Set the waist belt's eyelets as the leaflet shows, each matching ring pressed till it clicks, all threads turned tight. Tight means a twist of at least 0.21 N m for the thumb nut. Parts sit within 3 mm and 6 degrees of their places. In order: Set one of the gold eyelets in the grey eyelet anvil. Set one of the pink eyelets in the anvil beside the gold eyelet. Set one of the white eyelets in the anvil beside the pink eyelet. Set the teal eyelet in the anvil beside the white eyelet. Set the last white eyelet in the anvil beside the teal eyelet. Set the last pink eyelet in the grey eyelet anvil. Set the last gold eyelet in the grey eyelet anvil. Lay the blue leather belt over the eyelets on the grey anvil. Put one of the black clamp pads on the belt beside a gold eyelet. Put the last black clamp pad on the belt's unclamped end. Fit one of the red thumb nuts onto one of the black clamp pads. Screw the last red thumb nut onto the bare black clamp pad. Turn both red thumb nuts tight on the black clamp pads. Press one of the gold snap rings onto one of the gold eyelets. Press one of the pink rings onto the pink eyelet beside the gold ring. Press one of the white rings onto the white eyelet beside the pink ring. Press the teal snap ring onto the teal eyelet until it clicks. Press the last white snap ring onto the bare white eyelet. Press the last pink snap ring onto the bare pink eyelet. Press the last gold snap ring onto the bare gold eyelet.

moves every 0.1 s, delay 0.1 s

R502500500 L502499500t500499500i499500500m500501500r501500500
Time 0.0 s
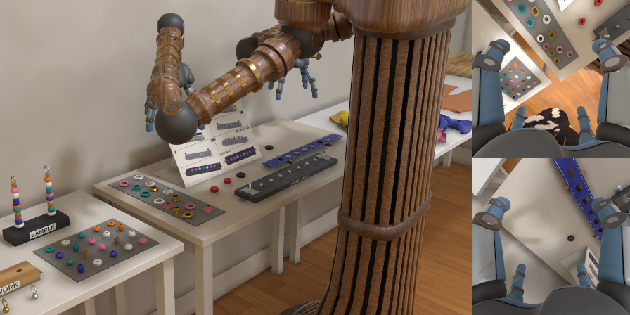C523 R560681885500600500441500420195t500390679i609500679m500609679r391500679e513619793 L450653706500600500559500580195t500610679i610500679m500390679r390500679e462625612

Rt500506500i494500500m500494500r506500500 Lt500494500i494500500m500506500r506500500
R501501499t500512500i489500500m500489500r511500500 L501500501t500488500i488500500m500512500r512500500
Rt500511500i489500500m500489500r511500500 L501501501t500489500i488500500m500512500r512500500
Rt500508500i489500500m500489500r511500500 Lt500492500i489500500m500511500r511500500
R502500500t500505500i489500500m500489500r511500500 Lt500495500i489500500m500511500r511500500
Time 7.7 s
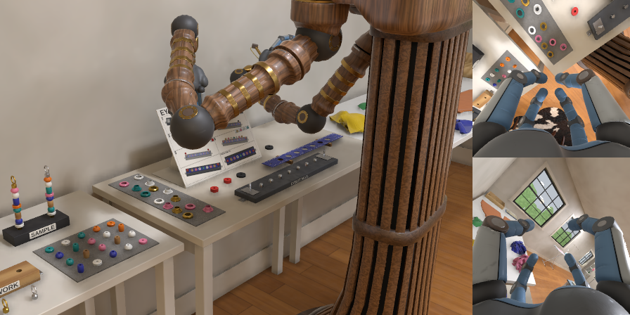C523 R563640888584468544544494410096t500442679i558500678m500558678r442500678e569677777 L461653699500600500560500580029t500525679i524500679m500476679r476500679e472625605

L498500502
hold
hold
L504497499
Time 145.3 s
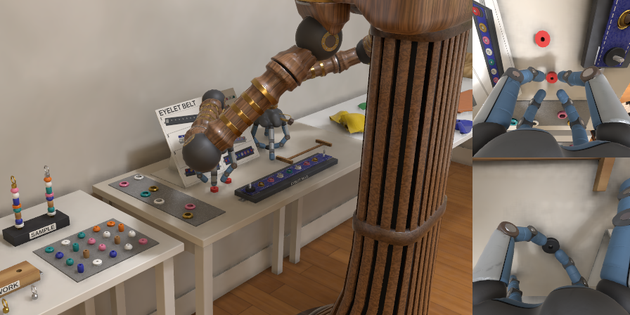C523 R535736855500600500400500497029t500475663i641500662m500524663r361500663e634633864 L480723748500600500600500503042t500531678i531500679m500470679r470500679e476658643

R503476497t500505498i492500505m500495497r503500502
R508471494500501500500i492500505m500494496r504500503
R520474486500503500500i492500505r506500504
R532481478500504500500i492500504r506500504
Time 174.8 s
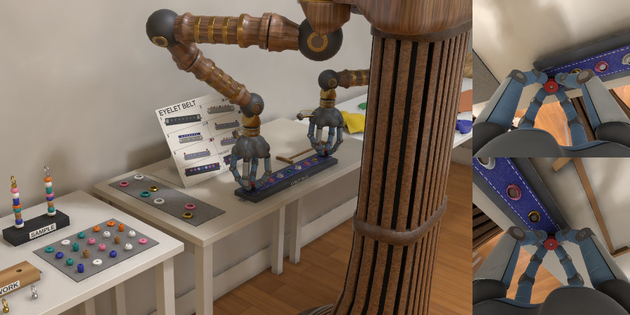C523 R588723819501600500548500588030t500474679i525500679m500524679r475499679e690642836 L512723737500600500521500598030t500525679i525501678m500475679r475500679e447582696

R500499499500452501500t500499500i502500500m500503500r497501500 L501500498501454500500t500502500i501500500r497500500
R500499498499456500500e479460536 L501500498501457500500i501500500
R501498498499458500500e481468527 L500500499500458500500m500499500
R500499499500454500500 L500500499500455500500
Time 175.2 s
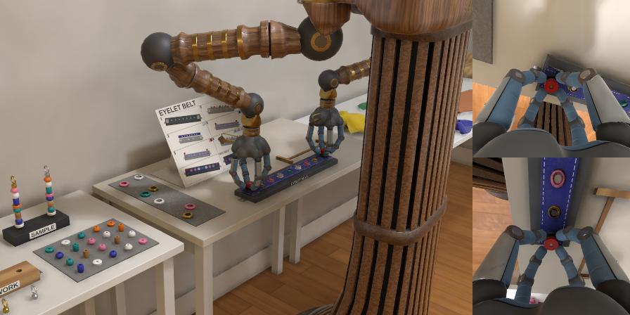C523 R587723819500600500479500598034t500473678i527500678m500527678r473500679e682625852 L512723737500600500454500589034t500527679i527500678m500473679r473500679e445596681

R501499499500450500500m500501500 L501500499500451500500
R500499499500449500500 L501500499500450500500
R500499499499449500500 L500500499500450501500
R500499499499449500500t500499500e457457524 L500500498500450501500
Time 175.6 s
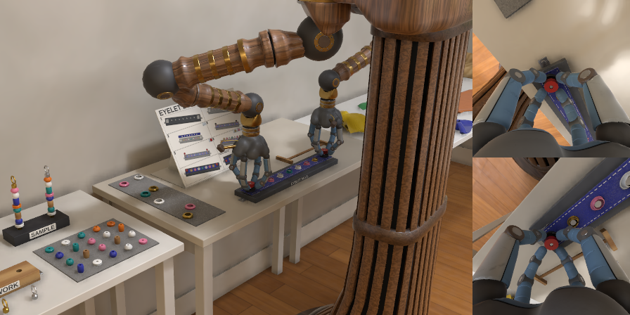C523 R588723819500600500423500563035t500473678i527500678m500527678r472500679e670609864 L512723737501600500409501542035t500527679i527500678m500473679r472500679e447612666

R500499499500449500500 L501500498500450500500
R500499499500449500500 L501500499500450500500
R501499498500450500500e450461513 L500500499500450501500e524543475
R501499499500452500500e456468509 L500500499500452501500
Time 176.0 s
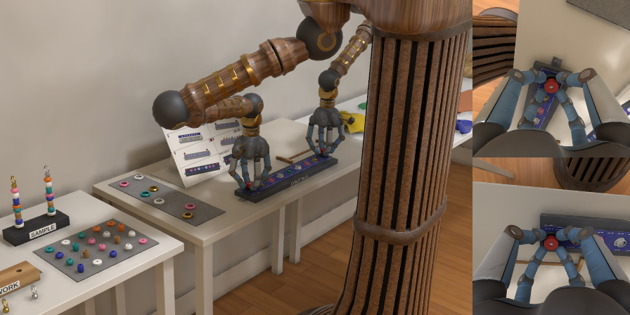C523 R587723819500600500402500479036t500472678i527500678m500528679r472500679e651591873 L512723737501600500410500456035t500527679i528500678m500473679r472500679e455630653

R500499499500453500500e478484504 L501500499500454500500
R501499499500456499500e493495501 L501499499500456500500e522528486
R501499499500458500500e498500500 L502499499500459501500
R500499499500458500500e499499501 L501500500500459501500
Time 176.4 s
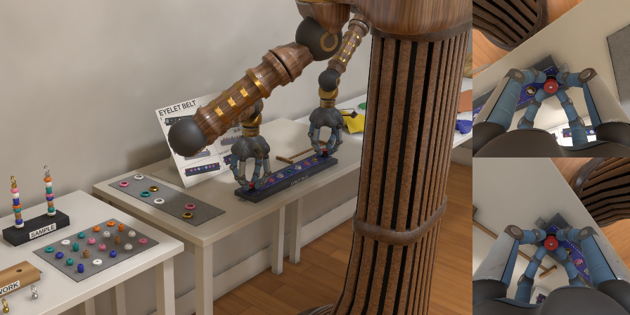C523 R587723819500600500433500425036t500472678i527500678m500528679r472500679e640583875 L512723737501600500453500412035t500527679i528500678m500473679r472500679e466646643

R500500499500456500500e498501500 L500500499500457500500
R500500499500454500500e499501500 L500500499500455500500
R501499499500453500500e500500500 L500500499500454501500
R501499499500453500500e499500500 L501500499500454501500
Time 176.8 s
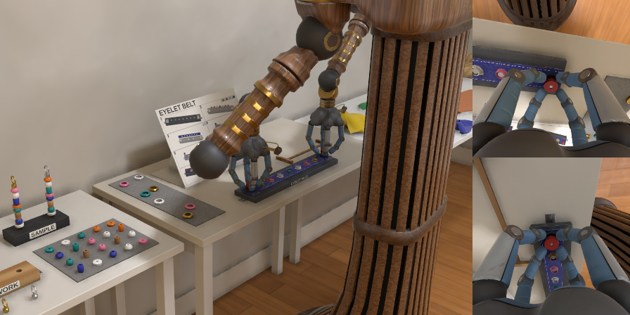C523 R587723819500600500505500400036t500472678i527500678m500528679r472500679e640583875 L512723737501600500527500404035t500527679i528500678m500473679r472500679e481661638

R500499499500454500500e499501500 L501500499500455500500
R500499499500454500500e498501500 L501500499500455500500
R501500499500453500500e499501500 L500500499500454500500
R500500499500453501500e497499500 L500499499500454501500t500499500r501500500
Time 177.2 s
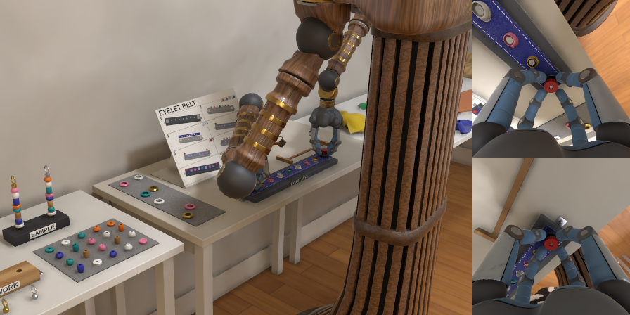C523 R587723819500600499570499429036t500472678i527500678m500528679r472500679e640583875 L512723737501600501583500445035t500527679i528500678m500473679r472500679e500675636

R500499499500454501500t500504500i496500500m500496500r505500500e499499500 L501500499499455501500t500495500i496500500m500505500r505500500
R500499499501454500500e500502499 L501500499500455500500
R501499499501462500500t500504500i496500500m500496500r505500500e501502500 L501499499500463500500t500495500m500505500r506500500
R500499499500481500500t500504500i496500500m500495500r505500500 L500499499500482500500t500499500i496500501m500505500r506500500
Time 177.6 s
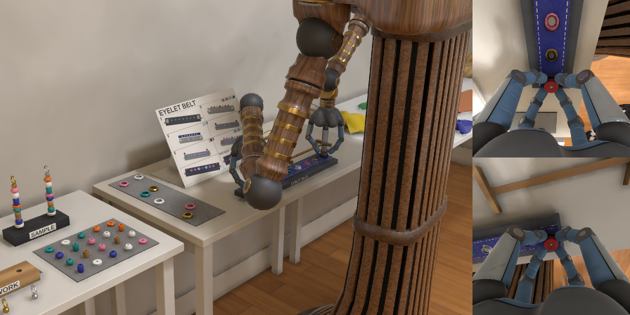C523 R587723819500600500599500484031t500475678i525500678m500525679r475500679e640583875 L512723737501600501600499504029t500524679i525500679m500476679r475500679e518684638

R500500499500506500500t500504500i496500500m500495500r500500499 L500500499500507501500i496500500m499500499r501500499
R500500499500533500500t500499500i499500500m500499500r503500499 L500501499500533501500i498500500m499500499
R500500499500549500500t500503498i493500497m499493496r509499496e551538489 L500501499500549500500t500493497i494500496m500508496r509499496
R501500499500554500500t500508495i487500493m499486492r516499492 L500500498500554500500t500489495i488500493m501515493r516499493
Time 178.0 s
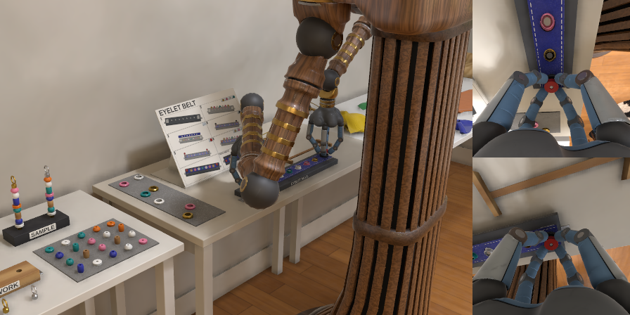C523 R587722819500600500595500469027t500477679i523500679m501523680r476501679e646587875 L512723737500600500599500487028t500523679i523500679m500476679r476500679e516683638

R500500498501555500500t500512494i483500490m499482490r519500490 L500500498500555500500t500486493i483500490m501520490r521499490
R500500498501555500500m499483491r519500490 L500500499500554500500
R500499499501554500500t500510495m499484491e543548471 L500499499500554499500m499519491
R500499499500554500500i484501491 L500499499501554499500i483500491m499518491
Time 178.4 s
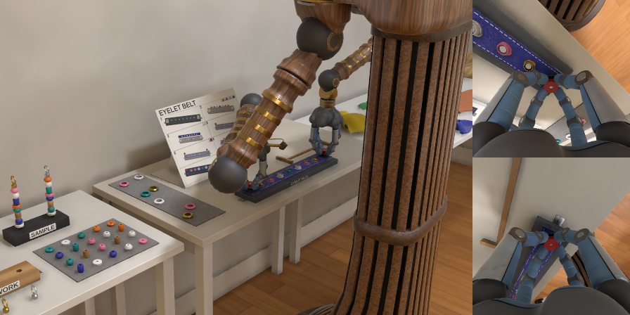C523 R588723819500600499540499408024t500478678i521500678m501522678r478501679e668606866 L512723737499600500557500418024t500522679i522500678m501478679r479500679e493671637

R500499499500554500500 L500499499501554500500
R500499499501554500500e527547463 L500499499500554500500
R500499499501554500500 L500499499500554499500
R500499499501554500500e519547457 L500499499500553499500
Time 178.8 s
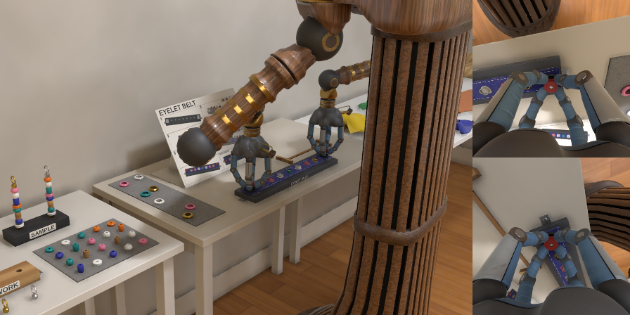C523 R588723819500600499458499409024t500478678i522500678m501522678r478501679e684627850 L512723737499600500476500403024t500522679i522500678m501478679r479500679e472653641

R500499499501553499500 L501500499500553500500
R500499499500553499500e509545453 L501499499500554500500
R500499499500552500500 L500499499500553499500
R500499499501550500500e501525471 L500500498500549499500
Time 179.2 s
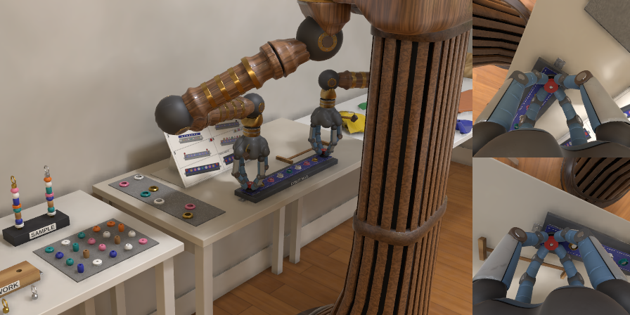C523 R588723819500600499405500470024t500478678i522499678m502522678r478501679e691647830 L512723737499600500412500452024t500522679i522500678m501478679r479500679e457633652

R500499499501548499500e498509493 L501499498500547500500
R500499499500546500500e498502501 L501499499500547500500
R500499499500546500500i483502491m497484492r518498491e499500502 L500500499500547500500
R500499499500547500500e498500502 L500499498500547500500
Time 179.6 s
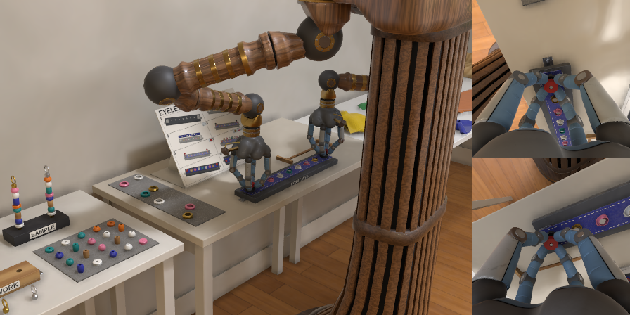C523 R587723819500600500409500542024t500478678i522499678m502522678r478501679e692654822 L512723737500600500403500524024t500522679i522500678m501478679r479500679e448616664

R500499499500547500500e499500502 L500499498500546500500
R501499499500547500500e499500501 L500500498500546500500
R501499499500547500500e499500501 L500499499500547500500
R501499499500547500500e499500501 L500499499500547500500
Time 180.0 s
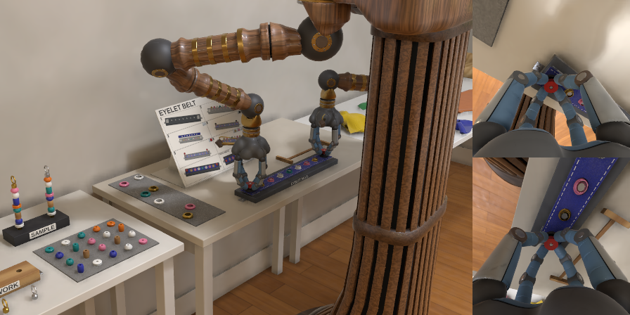C523 R587723819500600500461500592024t500478678i522500678m501522678r478500679e691654822 L512723737500600501444500583024t500522679i522500678m501478679r479500679e445600678

R501499499500546500500e499499501 L500500498500546501500
R500499499500546500500e499499501 L500500498500546501500e506469535
R500499499500547500500e499500501 L500499499500547500500
R501499499501547500500e499501501 L500500499500547500500
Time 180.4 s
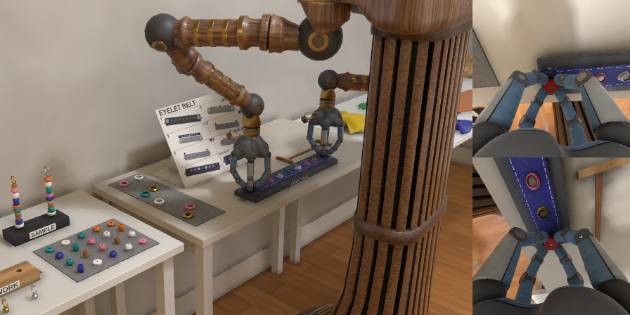C523 R587723819500600499532501595024t500478678i521500678m501522678r478500679e691654822 L512723737500600501513499599024t500522679i522500678m501478679r479500679e446585693

R501499499501547500500i484502491m498485492r519500490e500500501 L500500499500547500500e513472537
R500499499500547500500e500500501 L500499499500547500500e510482524
R500499499500539500500e499500501 L500500499500539500500e504494509
R500499498500521500500 L500500499500520500500
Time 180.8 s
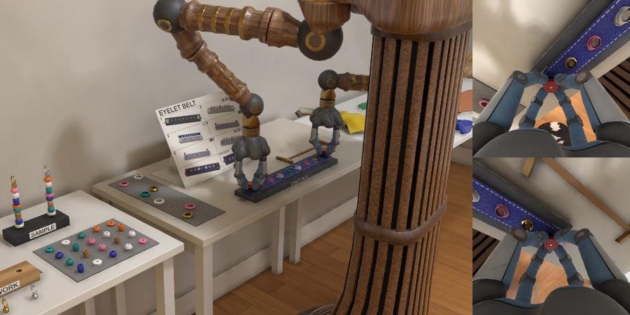C523 R587723819500600499586500551024t500478678i521500678m501522678r478500679e691654822 L512723737500600500575500566024t500522679i522500678m501478679r479500679e451574708

Re500500501
Rt500507497i488502494m498489495r515499492 Lt500490495i487501494m499513494r514499493
Rt500506497i489502495m498490496r514499493 Lt500491495i488501494m499512494r513499493
Rm499490495 Lt500490495i487501493m499513493r514499492
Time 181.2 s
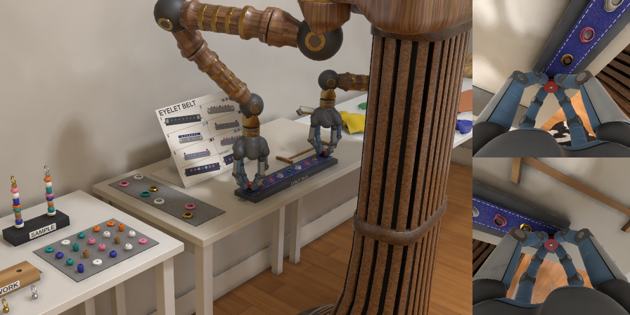C523 R587723819500600499591500541025t500478678i522500678m501522679r478500679e691654822 L512723737500600500581500558024t500522679i522500679m501478679r478499679e452573709

Ri489502494 Lt500489494i485500492m499515492r516500491
Lt500491495i488500494m499513494r514500493
R500499498
Lt500490495i486500493m499514493r515500493
Rt501507496i488501493m498489494r515500492 Lt500488494i484500492m499516492r517500491
Ri488501494m498490495r514500493 Lt500487494i483500491m499518491r519500490
Rt500505497i490501495m499491496r512500494 Lt500489494i485500492m499515492r516500491
Rt500502499i496500498m499496498r505500497e499498505 L500499498t500496498i494500497m500507497r507500497
Rt500499500i501500500m500501500r499500500e499494509 Lt500501500i501500500m500499500r499500500
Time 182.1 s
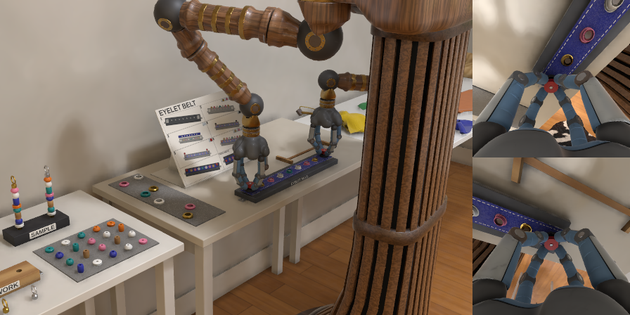C523 R587723819500600499591500541025t500478678i522500678m501522679r478501679e691654822 L512723737500600500581500559024t500522679i522500678m501478679r478499679e451573709

Rt500499500i501500500 Lt500501500i501500500
Rt500498500i501500500m500501500r498500500 Lt500501500i501500500m500498500r498500500
Rt500498500i502500500m500502500r498500500 Lt500502500i502500500m500498500r498500500
Rt500497500i503500500m500503500r497500500 Lt500504500i504500500m500496500r496500500
Rt500499500 Lt500503500
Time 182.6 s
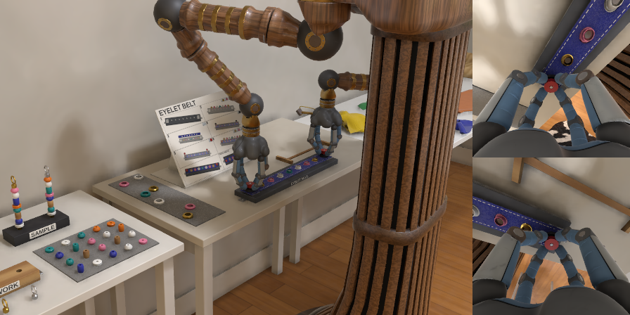C523 R587723818500600499591500541030t500476678i524500679m501525679r476501679e691652824 L512723737500600500581500559029t500524679i525501679m501475679r476500679e451573708

Rt500499500m499502500r497500500 Li502500500
Rt500499501r498499500 Lm499499500
R500499499501499500500i501500500 L501500499500499500500
R500499499501481500500t500499501 L501500499500482500500
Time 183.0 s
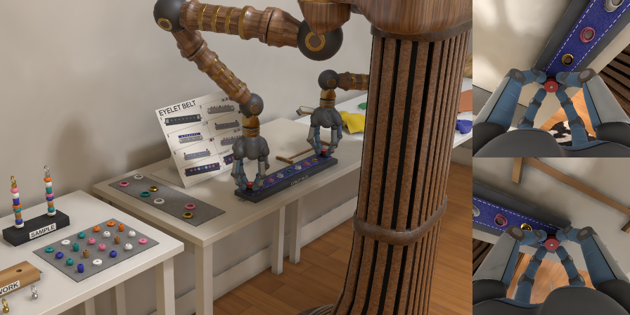C523 R587723818500600499591500541034t500473679i527500679m500527679r472500679e691652824 L512723737500600500581500559035t500527679i528501679m501472679r473500680e451573708

R501500499500459500500t500499500e493466541 L500500499500459500500e486528464
R500500498500448500500 L499500498500448500500
R499499498500446500500 L499500498501447500500r500500499
R500498499499446501500e480453544 L500500498501447501500
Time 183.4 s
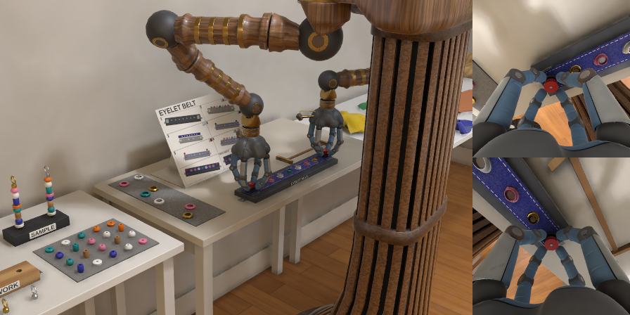C523 R587723818500600500549499587036t500472679i527500679m500528679r472500679e688640838 L512723737501600500532500595035t500527679i528501679m500472679r472500680e447583695

R501499500499447501500 L501500499500446501500
R501499499500447500500e470453540 L502499499500446500500
R500499499500446500500 L501500499500446500500
R500499499499446500500 L500500499500447500500
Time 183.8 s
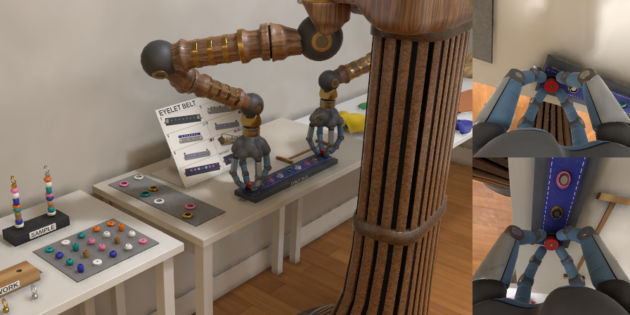C523 R587723818500600501468499595036t500472679i528500679m500528679r472500679e678619857 L512723737500600500450500587035t500527679i528501679m500472679r473500679e445601677

R501499499499447500500e459454528 L500500499500447501500
R500499499500447500500 L500500499500446501500
R500499499500446500500 L501500498501446500500
R500499498499446500500e449458517 L501500498501447500500
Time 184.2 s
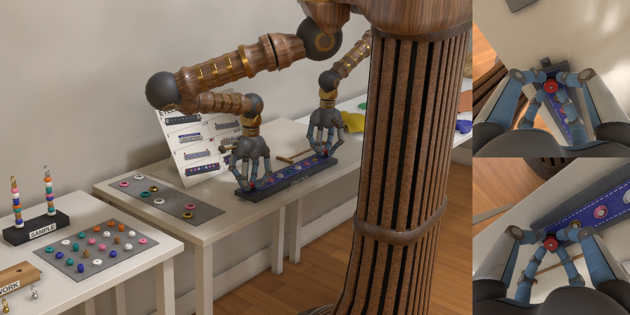C523 R587723819500600500408500540036t500472679i528500679m500528679r472500679e660599870 L512723737500600500402500521035t500527679i528501679m500472679r473500679e450619661

R500498499499447500500 L501500499500447501500e526547472
R500498500500449500500e461472507 L500500499499449500500
R501499499500452500500e484490502 L501500499500452500500
R501500498500454500500e496501500 L501500499500453501500
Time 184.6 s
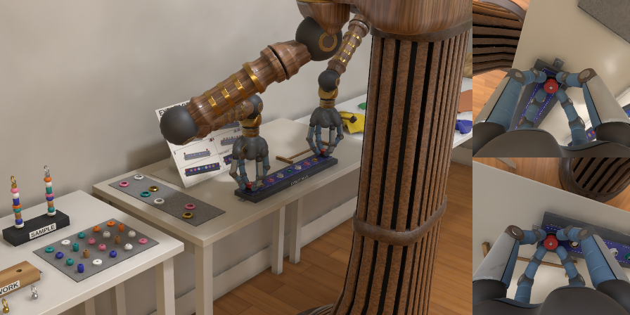C523 R587723819500600500408500461036t500472679i528500679m500528679r472500679e641583875 L511723737501600500417501444035t500527679i528501679m500472679r473500679e461639647

R501500499500454500500e499502500 L502500499500453501500
R501499499500453500500e498500500 L501500500500454500500
R500499499500453500500e497500500 L500500500500454500500
R500500499501453500500e500501501 L500500499500453500500
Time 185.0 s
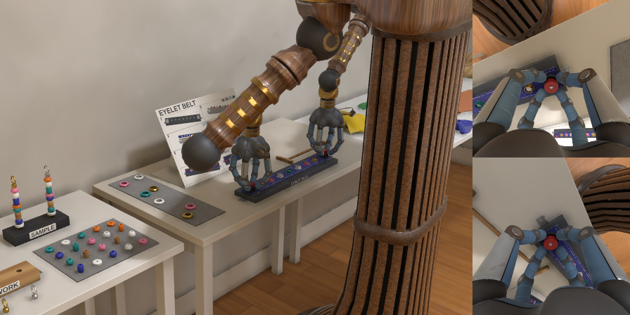C523 R587723818500600499457499410036t500472679i528500679m500528679r472500679e640583875 L512723737501600501475501403035t500527679i528501679m500472679r473500679e475656639

R500499499501453500500e499502500 L501500499500453500500
R501499499500454500500e499500500 L501500499499454501500
R500500499500454500500e498501500 L501500498499454501500
R500500499500453500500e500502500 L501500499500454500500
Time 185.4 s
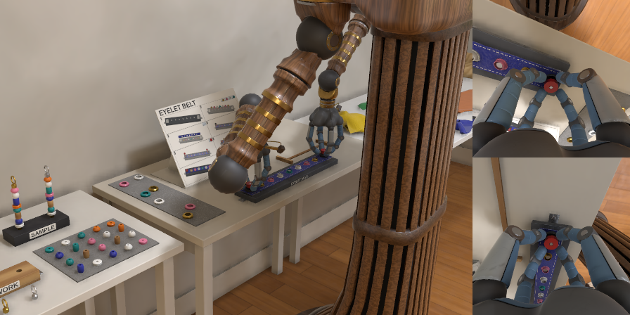C523 R587723818500600500528500404036t500472679i528500679m500528679r472500679e640583875 L512723737500600500546500411035t500527679i528501679m500472679r473500679e494671636

R500499499500453500500e500501500 L500499499500454500500
R501499499500453500500e500500500 L500500499500453501500
R500499499500453501500t500503500i498500500m500497500r504500500e499498500 L500500499500453501500t500496499i497499500m500503499r502500500
R500499499500454501500t500505500i495500500m500495500r506500500e498498500 L501500499499454500500t500494499i495499500m500506499r504500500
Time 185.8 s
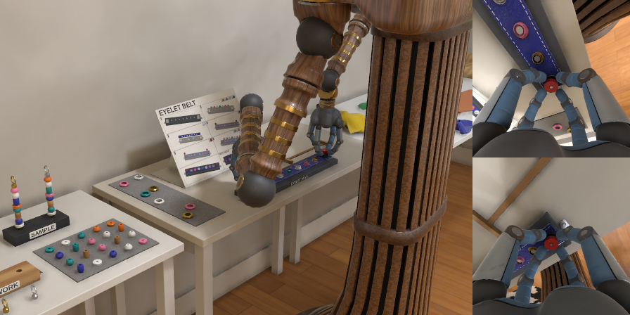C523 R587723818500600500585500447036t500472679i528500679m500528679r472500679e640583875 L512723737500600501594500465035t500527679i528501679m500472679r473500679e513682636

R500499499500454500500t500505500m500495500e500500500 L501499499499455500500m500505500r504500500
R500500499500468500500t500505500i495500500m500494500r506500499e500501500 L500499499500468500500t500495500i495500500m500504500r505500500
R500499499500488500500t500505500i500499500m500499500r503500500 Lt500501500i494500500m500499500r505500500
R500499498501514500500t500503498i496499498m500495497r506501497 L500500498500514501500t500498499i497500499m499503499r502500499
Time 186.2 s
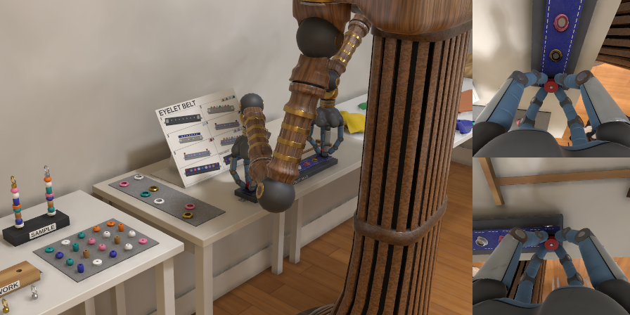C523 R587723819500600499600500500026t500478679i524500679m500524680r477499680e640583875 L512723737500600500598499520027t500523680i523500680m501476679r476500679e527687640

R500500498501539500500t500507495i489499494m500488493r512501493e541531493 L500501498500539501500t500493496i491500495m499510495r508501495
R501500499500551500500t500511493i482500490m499480489r518500489 L500501499500552500500t500488494i485500491m500516492r514500492
R501499499500554500500i482501490r518499490e551543482 L500500499500555500500t500487493i482501490m500517491r517499491
R501499499500554500500i483502491r517500491 L500500498500554500500m501517491
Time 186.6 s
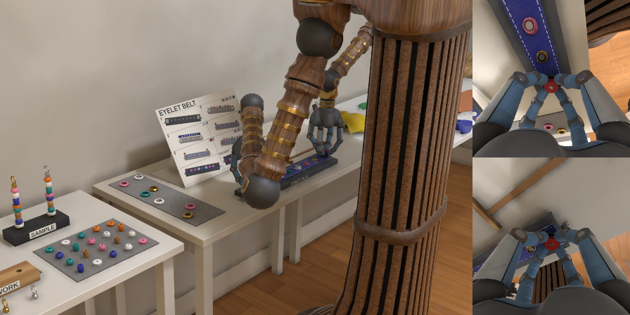C523 R587723819500600499583499444024t500479678i522499678m500522679r479500679e654594872 L512723737500600500592500462025t500522679i522499679m499478678r477501678e517684638

R500499498501553500500 L500500498500554500500e451473496
R500499498501553500500 L500499498500555500500r516498491
R500499498500554500500e536546468 L500499498500554499500i483502491
R500499498500554500500 L500500498500554499500
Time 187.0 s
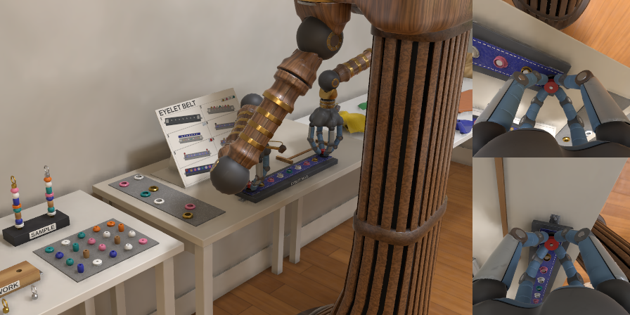C523 R587723819500600500524500403024t500479678i522500678m500522679r479499679e674613861 L512723737499600500543500410024t500522678i522499679m500478678r478501678e495672636

R500499498501553500500e526547462 L500499499501555499500
R500499498501553500500 L500499499501555500500
R500499498500553500500e517546456 L500499499500554500500e459459515
R500499498500553499500 L500499499500554500500i483503491
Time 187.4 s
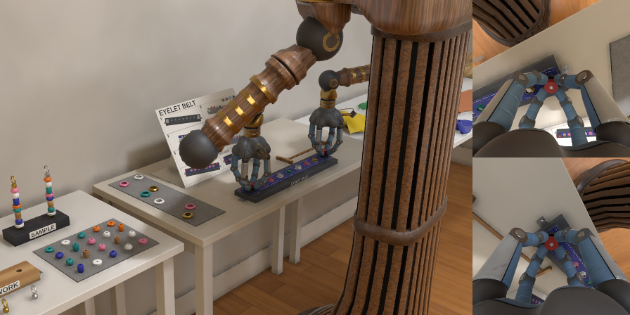C523 R587723819500600500436499423024t500479678i522500678m500522679r479499679e687634844 L512723737499600500453500412024t500522678i522499679m500478678r478500678e474654640

R500499498500553499500e507545452 L500499499500554499500
R500499498501551500500e504538457 L500499499500551499500
R500499498501548500500e500520478 L500499499500548500500
R500499498500547500500e498506495 L500499499501547500500
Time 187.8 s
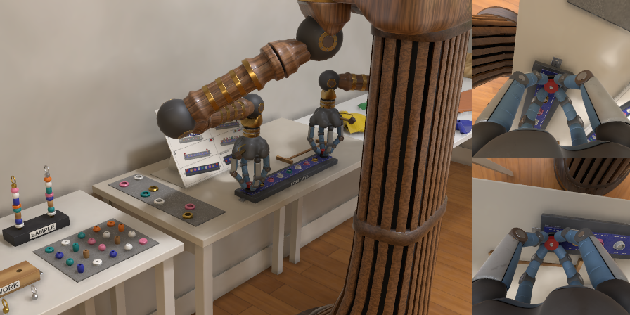C523 R588723819500600500400500494024t500479678i522500678m500522679r478499679e692652823 L512723737500600500404500473024t500522678i522500679m500478678r478500678e458636650

R499499498500547500500e497501501 L500499499500546500500
R499499498500546500500e497501502 L500499499500546500500
R500499498500546500500e498500502 L500499499500546500500
R500499498500546500500e498500502 L501499499500547500500
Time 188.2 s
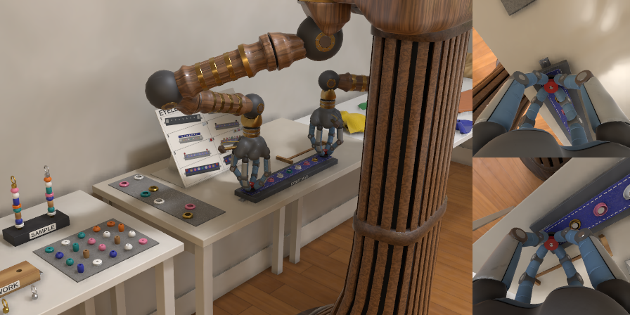C523 R588723819500600500421500561024t500478678i522500678m499522679r478499679e692654822 L512723737500600500410500544024t500522678i522500679m500478678r478500678e449619662

R500499498500546500500e499500502 L501499499500547499500
R500499499500547500500e499500501 L501499499500546499500
R500499499500547500500e499500501 L501499498500546500500
R500499499500547501500e499500501 L501499498500546500500
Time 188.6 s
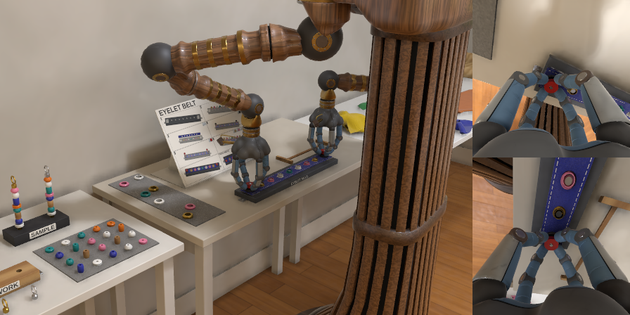C523 R588723819501600500482501598024t500478678i522500678m499522679r478499679e691654822 L512723737500600500462500592024t500522678i522500679m500478678r478500678e445602676

R500499499500546501500t500511494i484502492m501483491e499500501 L501499499500546500500
R500499499500546500500e498500501 L501499499500546500500
R500499499500547500500e498500501 L500499498500546499500i483503490
R500499499501547500500e498501501 L500499498500547499500
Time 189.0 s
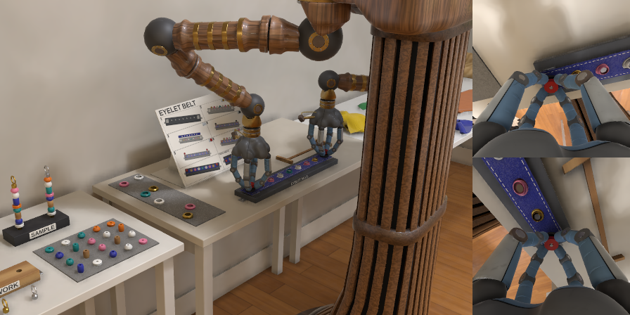C523 R587723819500600499551501586024t500479678i522500678m499522679r478499679e692654822 L512723737499600500532500595024t500522678i522500679m500478678r478500678e446587692

R500499499501546500500e498501501 L501499498500546500500
R500499499500534500500e498500501 L501499498500533500500
R500499499500515500500 L500499499500514500500
L500499498500503500500
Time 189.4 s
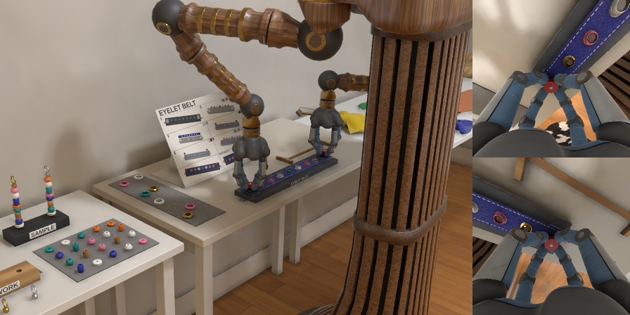C523 R587723819500600499590500544024t500479678i522500678m499522679r478499679e691654822 L512724737500600500578500562024t500522678i522500678m501478678r478500678e450575706

hold
Ri485501492r517501491 Li483503491m500515492r514499492
Rt500505498i493500497m501492496r508501496e499497505 Lt500494497i492501496m500507497r507499497
Rt500499500i500500501m500500501r500500501e499493510 Lt500501500i500499500m499500500r500500501
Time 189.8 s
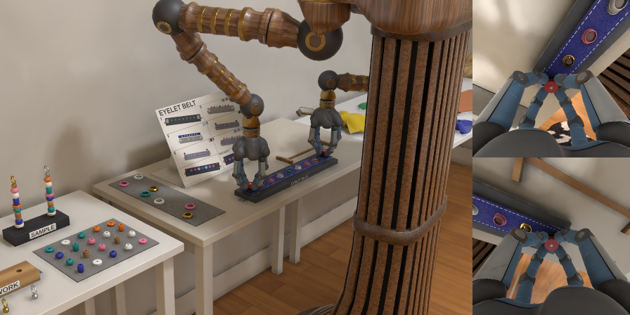C523 R587723819500600500590500543024t500479678i522500678m499522679r478499679e691654821 L512724737500600500579500561024t500522678i522501678m501478678r478500678e451575707

Ri501500500m500501500r499500500 Li501500500m500499500r499500500
Rt500498500i502500500m500501500r499500500 Lt500501500i501500500m500499500r498500500
Ri502500499m500502499r498500499 Lt500502499i501500499m500498499r498500499
Rt500497499i503500499m500503499r497500499 Lt500503499i502500499m500497499r497500499
Lr499500500
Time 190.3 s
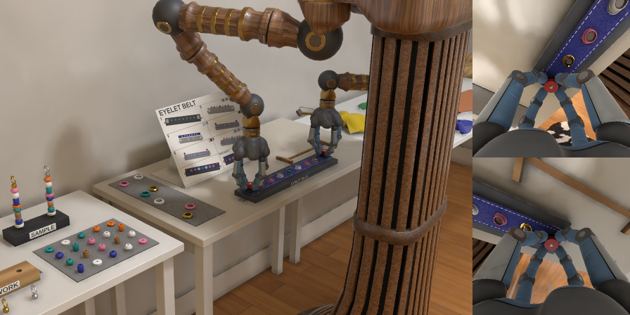C523 R587723819500600500590500543029t500476679i524500678m499525679r476499679e691652824 L512723737500600500579500562029t500525679i525500679m501476679r476500678e451575707

Rt500498500i502500500r497500500 Lt500501500
R501499498500486500500t500499501i501500501e498488517 L500500499500486500500i502500501m500499501r499500501
R501499498500463500500t500499501i501500501m501501500r499501500 L500500499500463500500t500501501m499499501
R500499498500449500500 L500500499500449500500
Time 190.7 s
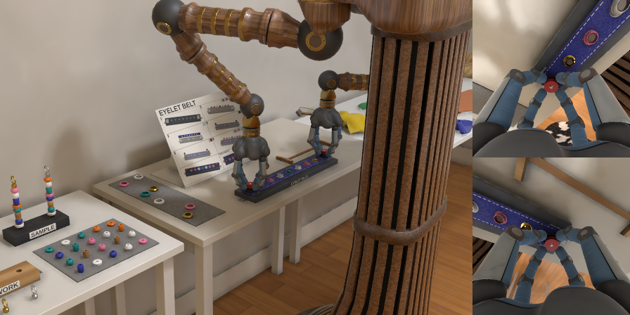C523 R588723819500600500586500551034t500474678i527500678m499527678r473499679e691650827 L512723737500600500573500568034t500527678i526500678m501473678r474500678e450576705

R499499499500446500500t500499500e484455549 L500500498500446500500r499500500
R500499499499446501500 L500500499501447500500
R501499499499447500500e476454542 L501500499501447500500r499500500
R501498499500447500500 L501499499500446500500
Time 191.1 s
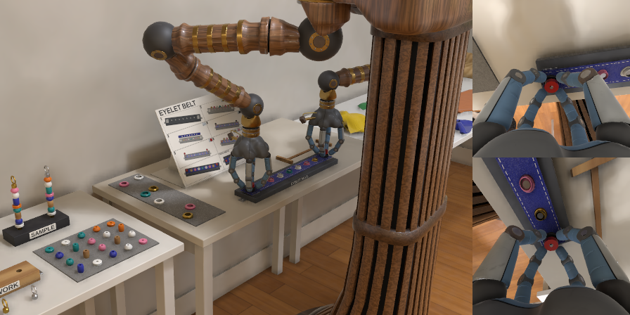C523 R587723818500600500522500598036t500473679i527500679m500528678r473500679e685631847 L512723737500600500501500600035t500528679i527500679m500473679r473500679e445592686

R500499499500446501500e467452537 L500500499500446500500
R500499499499446500500 L500500499500447501500
R500499499499447500500 L501500499500447501500
R500499499499447500500e456456525 L501500499501446501500
